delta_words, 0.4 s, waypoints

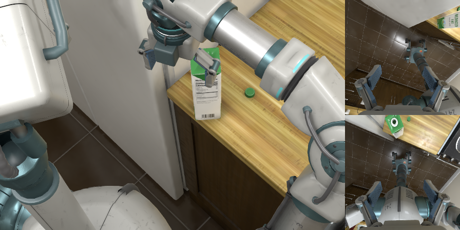R -45 762 491, 0 100 0, 93 -1 -38, 96. L -325 839 639, 1 100 0, 93 -1 -38, 96. Camera 1217, -7 88 47, 100 8 0

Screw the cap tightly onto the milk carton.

R right 8 near 3 tipaway 0 L right 7 up 1 near 2 tipaway 0
